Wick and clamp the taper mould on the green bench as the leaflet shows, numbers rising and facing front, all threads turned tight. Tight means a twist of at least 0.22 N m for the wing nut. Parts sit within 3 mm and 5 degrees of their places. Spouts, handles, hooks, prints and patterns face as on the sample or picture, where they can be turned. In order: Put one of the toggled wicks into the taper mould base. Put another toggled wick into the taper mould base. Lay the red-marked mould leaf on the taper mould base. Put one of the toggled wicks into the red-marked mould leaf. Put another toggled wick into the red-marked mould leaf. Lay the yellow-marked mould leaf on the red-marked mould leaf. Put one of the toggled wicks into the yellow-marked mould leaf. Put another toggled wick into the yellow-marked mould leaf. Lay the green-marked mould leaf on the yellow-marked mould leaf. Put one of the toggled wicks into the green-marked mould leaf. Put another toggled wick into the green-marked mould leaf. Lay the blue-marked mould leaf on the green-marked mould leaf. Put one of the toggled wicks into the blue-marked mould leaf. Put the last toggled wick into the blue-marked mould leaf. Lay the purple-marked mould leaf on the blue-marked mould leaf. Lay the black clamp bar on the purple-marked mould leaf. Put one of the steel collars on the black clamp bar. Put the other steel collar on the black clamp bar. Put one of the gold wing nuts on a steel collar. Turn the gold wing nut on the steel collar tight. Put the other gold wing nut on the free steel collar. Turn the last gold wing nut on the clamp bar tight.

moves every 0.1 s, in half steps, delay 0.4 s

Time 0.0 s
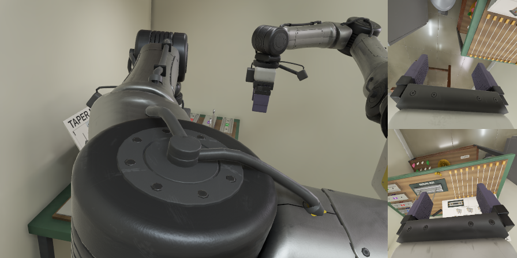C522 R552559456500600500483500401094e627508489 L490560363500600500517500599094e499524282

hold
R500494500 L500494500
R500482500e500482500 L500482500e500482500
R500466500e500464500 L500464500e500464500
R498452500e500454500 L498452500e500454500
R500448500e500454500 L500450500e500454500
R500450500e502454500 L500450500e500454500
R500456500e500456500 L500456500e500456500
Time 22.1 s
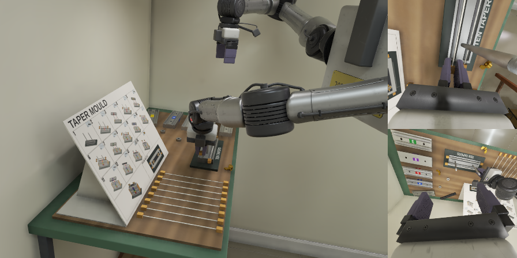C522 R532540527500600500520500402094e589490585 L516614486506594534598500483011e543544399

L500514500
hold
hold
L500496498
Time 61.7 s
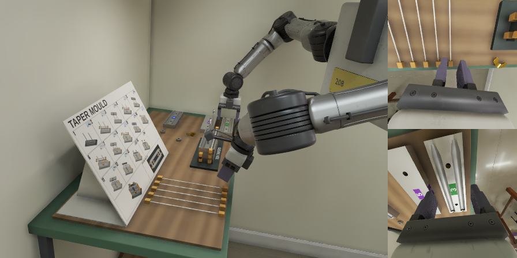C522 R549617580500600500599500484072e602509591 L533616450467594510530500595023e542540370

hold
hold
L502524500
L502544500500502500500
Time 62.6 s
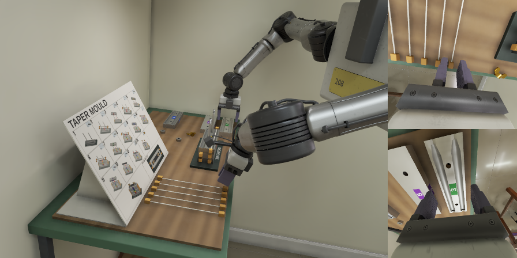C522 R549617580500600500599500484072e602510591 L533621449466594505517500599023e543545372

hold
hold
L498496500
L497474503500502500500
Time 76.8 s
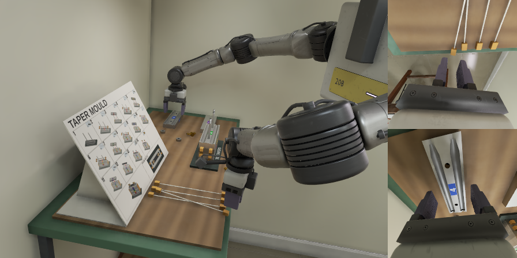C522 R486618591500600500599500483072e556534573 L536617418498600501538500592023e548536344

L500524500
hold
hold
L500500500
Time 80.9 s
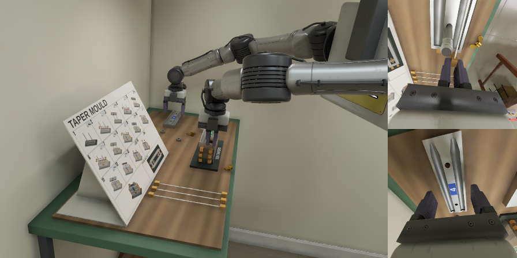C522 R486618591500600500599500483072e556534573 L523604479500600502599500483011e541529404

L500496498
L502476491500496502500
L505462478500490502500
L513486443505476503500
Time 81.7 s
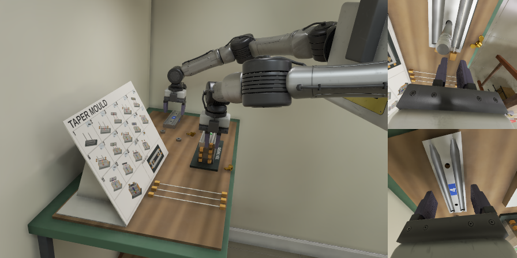C522 R486617591500600500599500483072e556534573 L524603477499600502599501486023e540529401

L511522452512442507500e507518443
L507518461512442507500
L506516466510442508500
L506512472510442508500
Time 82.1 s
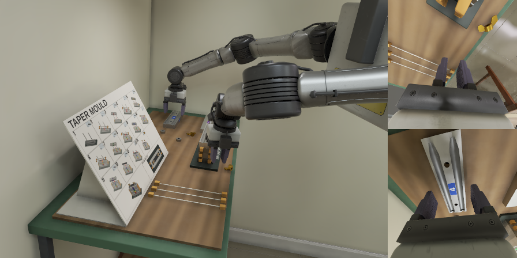C522 R486618590500600500599500483072e556534573 L529609459493600507598505518023e539530381

L505510476512442507500
L503510477512442507500
L503510479512442507500e513532478
L502508481510444508500
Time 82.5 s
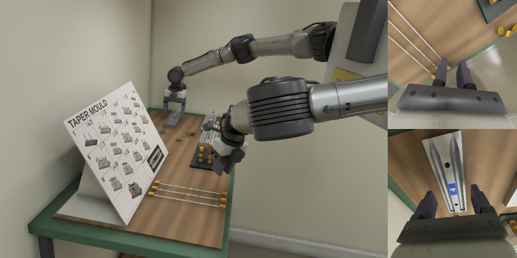C522 R486618591500600500599500483072e556534573 L531613450483598511581508558023e540535370

L502506483510448508500
L503504487508458506500
L502504489505470505500
L499502494502484501500
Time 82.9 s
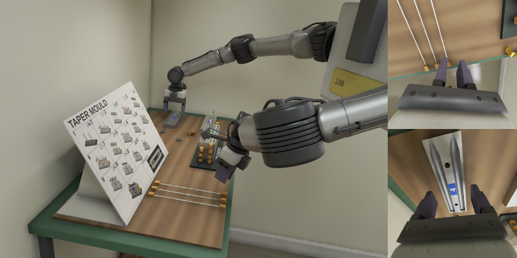C522 R486618591500600500599500483072e556534573 L531615445473596510549505587023e543542363

L500502498502494500500
hold
hold
hold
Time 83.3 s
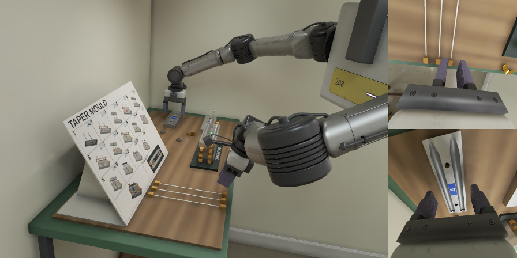C522 R486618591500600500599500483072e556534573 L532616442466594506520501598023e546548361

L500522502
L500544502e507522511
L502550501e507522511
L502540500500498500484
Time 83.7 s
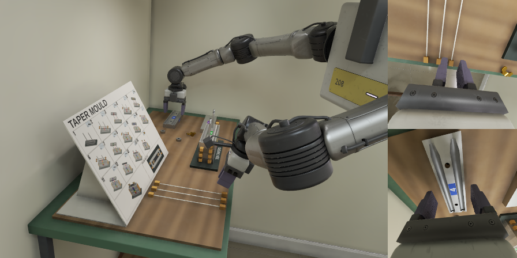C522 R486618591500600500599500483072e556534573 L532616441466594506517500599023e547549360

L500522500
L500508500
hold
hold
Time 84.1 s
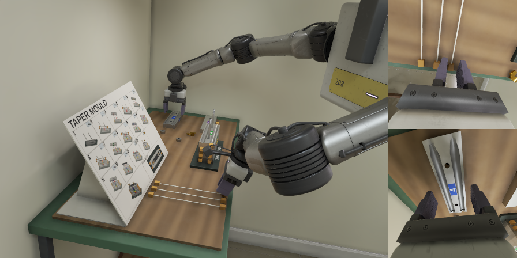C522 R486618591500600500599500483072e556534573 L532624442466594506517500599023e548552362

hold
L500496500
L499474502500504500500
L496452509500510500500
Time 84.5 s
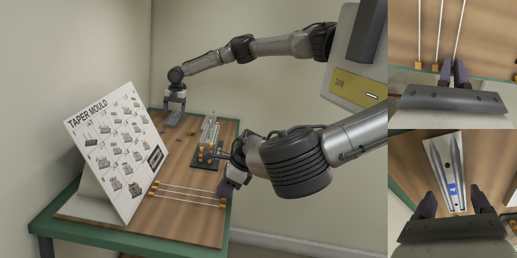C522 R486618591500600500599500483072e556534573 L532626442466594506516500599011e548554363

L489440530500526500500
L481442550500544500500e473444525
L476448561500554500500
L476454563500556500500
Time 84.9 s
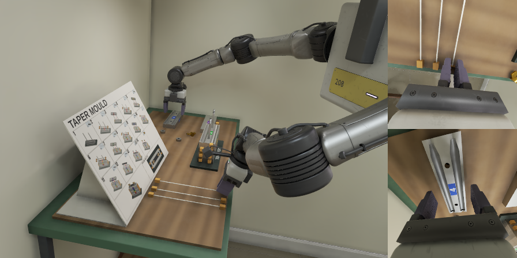C522 R486618591500600500599500483072e556534573 L532623442466594506518500598011e548553362

L478456563500556500500
L478458563500556500500
L474462564500558500500
L474466564500558500500e489464548
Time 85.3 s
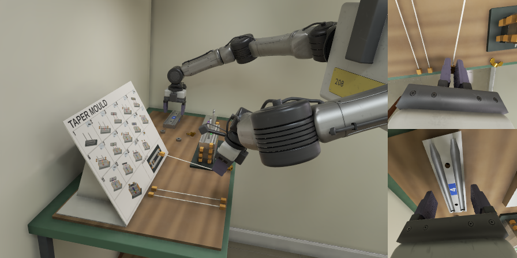C522 R486617591500600500599500483072e556534573 L528611453470594516549500587011e543542366

L475474566500558500500e493476555
L473480568500556500500e498490558
L473490568502556500500e502504561
L474496564502558501500
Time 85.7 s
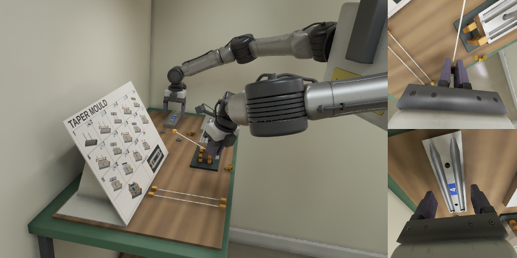C522 R486618591500600500599500483072e556534573 L523602466480594527580500560011e540534375

L485500547500556502500
L495500530500552500500
L501502514500542500500
L503500505500530502500
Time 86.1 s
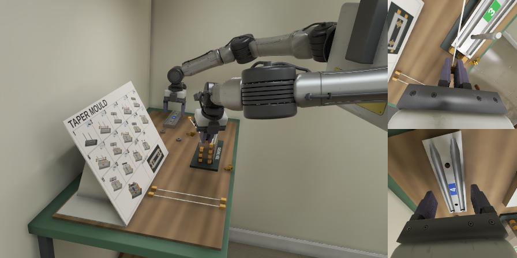C522 R486617591500600500599500483072e556534573 L517599480493594533598500522011e539531388

L502500500500516502500
hold
L500500498
hold
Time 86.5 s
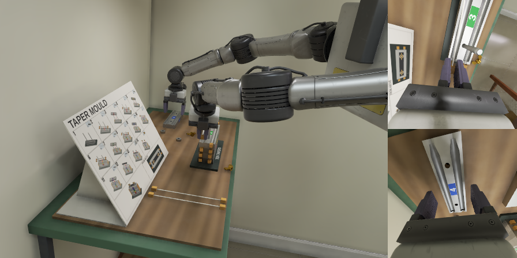C522 R486618591500600500599500483072e556534573 L516599486504594534599500488011e541535396

hold
R500522502 L500514500506500499500
R500544502 L502528500512502497500
R502550500 L503532497
R502542500502500500471 L501526498504500499512
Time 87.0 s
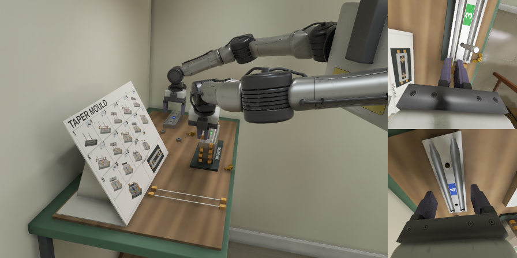C522 R486618591500600500599500483072e556534573 L516599486505594534599500483011e541535396

R499522502 L499514502
R499506502
hold
hold
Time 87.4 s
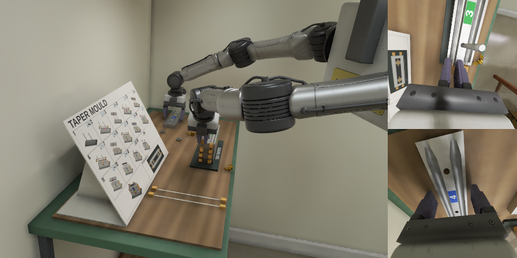C522 R486625591500600499599500483072e554539570 L517603486507592539598500482011e542540394

hold
hold
hold
hold
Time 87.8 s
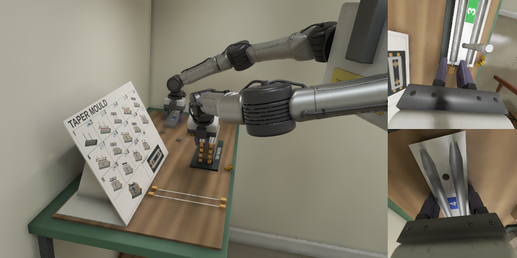C522 R486628591500600500599500483056e553541569 L516605486507592539598500483023e542541395

hold
L501496498
L502478493500496498500e493476487
R500496498 L503460485497488497500e489464478
R501472494 L507474461493472496500e489468455
R504446485 L516502439490454492500e490476443
R516434457e537440542 L520518429488448493500
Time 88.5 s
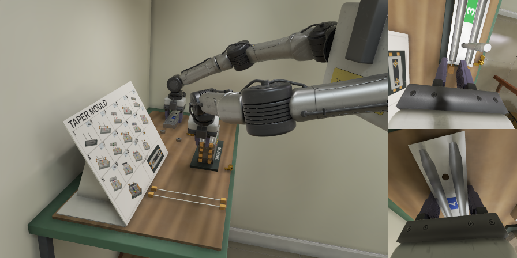C522 R486628591500600500599500483056e553541569 L517604486507592539599500483023e542541394

R528434427 L520520431488450493500
R535436405 L520522429487448491500
R539438396 L521526425487446489500
R538438392 L521524425487444491500
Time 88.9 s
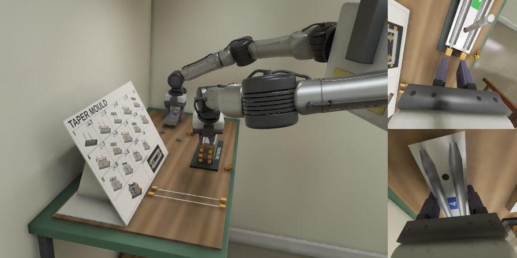C522 R487621589500600501599500483056e556536572 L519601476501594535600496508023e540534386

R537438390 L520524423487444491500
R537438390 L521524425487444491500
R538438392 L521526425486446491500e508500455
R540438392 L523524424486446491500
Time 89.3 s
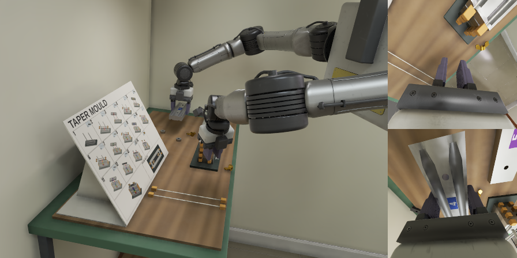C522 R495608568500600501599500483056e566526580 L524606461496597526589492545023e539532375

R538440392 L521522425487444491500
R533446399 L521524427487446491500
R530452412 L522524431487448491500
R521462435e479496491 L519518444490458492500
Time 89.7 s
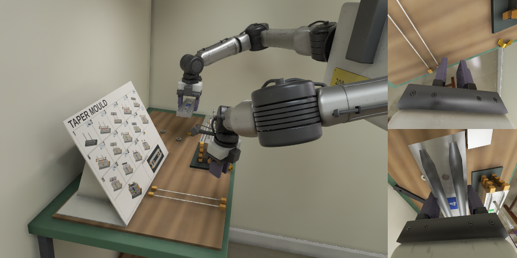C522 R503595545500600501599500483056e570522583 L528611444493599514563493578023e541533365

R512474458e484492494 L513512460493468496500
R505484476 L507508478495482497500
R503490487 L502504491
hold
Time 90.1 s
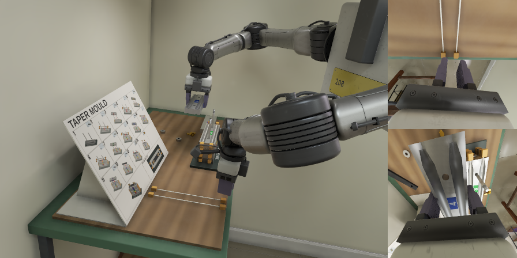C522 R510584526500600501599500483056e568521582 L533616429497600503528498596023e544536355

hold
hold
hold
R500498500
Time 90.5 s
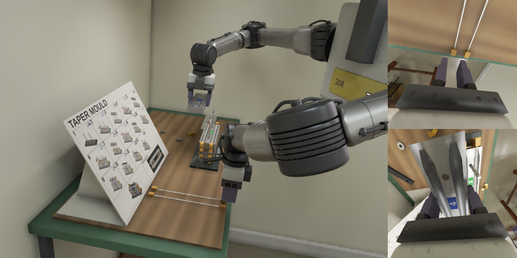C522 R512582521500600501599500483056e565520581 L534617425498600500517500599023e546537351

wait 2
R516500488
R531504476
R543506467498500500500
R545506466
R537506473
R526504479
